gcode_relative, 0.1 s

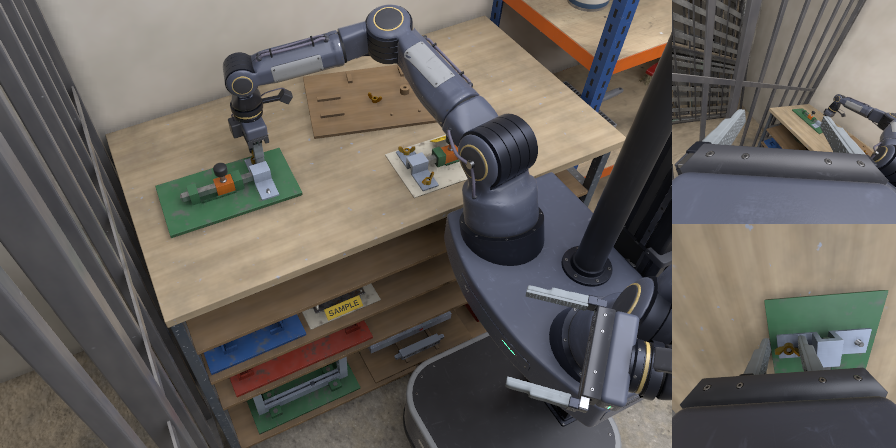R 409 -602 32, 0 0 -100, 4 100 0, 40. L 285 163 312, 69 -72 -7, -68 -68 29, 110. Base. Camera 635 415 1003, -24 -59 -77, -91 42 -4

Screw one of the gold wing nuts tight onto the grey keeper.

T1 G91 G1 X3.4 Y2.3 Z-0.6 A0.1 B-0.2 C5.9 S39.8
